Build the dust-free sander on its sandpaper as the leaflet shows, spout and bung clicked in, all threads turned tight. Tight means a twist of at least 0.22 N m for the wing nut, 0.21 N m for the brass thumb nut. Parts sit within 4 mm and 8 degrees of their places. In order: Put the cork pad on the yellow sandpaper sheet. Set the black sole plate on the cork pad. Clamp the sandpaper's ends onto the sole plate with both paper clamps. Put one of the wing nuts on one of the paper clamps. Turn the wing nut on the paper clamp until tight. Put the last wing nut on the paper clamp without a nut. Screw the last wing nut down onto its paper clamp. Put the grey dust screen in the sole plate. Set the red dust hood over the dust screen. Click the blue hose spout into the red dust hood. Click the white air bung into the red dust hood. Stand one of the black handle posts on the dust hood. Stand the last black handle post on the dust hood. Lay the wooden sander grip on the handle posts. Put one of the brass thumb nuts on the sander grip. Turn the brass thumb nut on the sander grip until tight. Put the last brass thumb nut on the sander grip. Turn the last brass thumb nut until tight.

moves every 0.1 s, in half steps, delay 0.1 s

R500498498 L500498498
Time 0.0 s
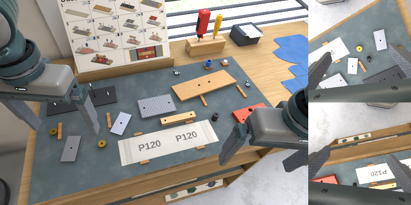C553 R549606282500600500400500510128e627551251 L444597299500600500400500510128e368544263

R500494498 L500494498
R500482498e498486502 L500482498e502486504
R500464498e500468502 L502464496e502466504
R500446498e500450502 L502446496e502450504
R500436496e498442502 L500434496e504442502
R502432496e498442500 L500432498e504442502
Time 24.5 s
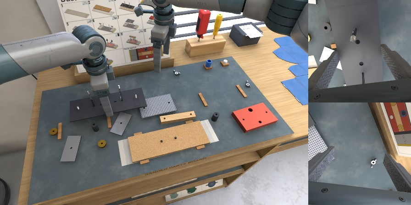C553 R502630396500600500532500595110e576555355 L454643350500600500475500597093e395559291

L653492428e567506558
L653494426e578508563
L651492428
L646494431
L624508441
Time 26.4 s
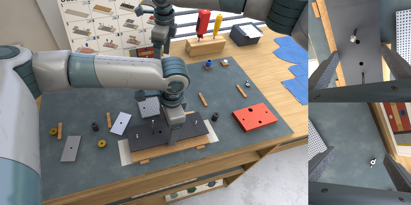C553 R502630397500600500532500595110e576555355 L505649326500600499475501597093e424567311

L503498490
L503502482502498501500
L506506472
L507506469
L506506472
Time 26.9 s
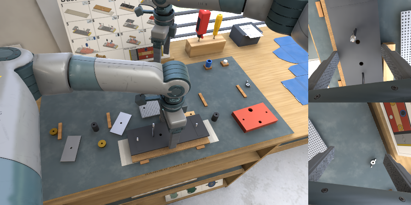C553 R502631397500600500532500595110e576555355 L506650324500600500474500597093e424568311

L504504478
L504502487
hold
L501502496
L501508496
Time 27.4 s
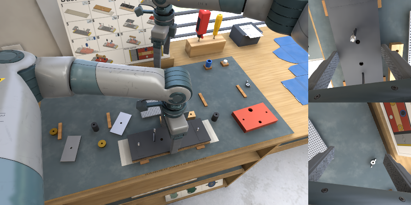C553 R502631397500600500532500595110e576555355 L507651320500600500474500597093e424569311

L501512498
L501512498
hold
L501502498
hold
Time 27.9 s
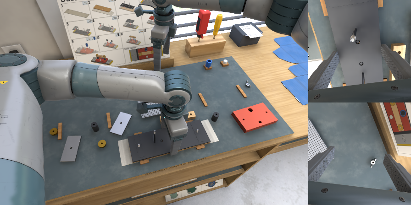C553 R502631397500600500532500595110e576555355 L507654320500600500474500597093e424571310

hold
L499500498500500500516
hold
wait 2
L501492498
L501480498
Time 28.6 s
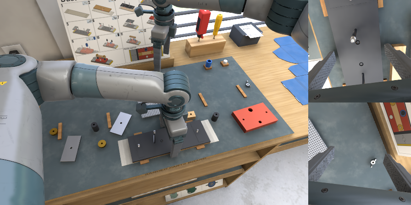C553 R502630396500600500532500595110e576555355 L506654320500600500474500597109e424572310

L482472497502502501500
L450472494502506501500
R496498491 L410476489500508500500
R489502480 L373478486500510500500e390462432
R474510460 L351478483500512500500e373460411
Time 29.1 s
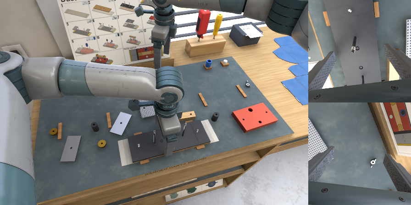C553 R502631396500600500532500595110e576555355 L500650320500600501477499597109e417568307

R456522434 L341478481500512500500
R439532404 L337480480499512502500
R426540380 L337480482499512502500
R415546366 L337480482499514502500
R411548359 L338478484499514502500e406468366
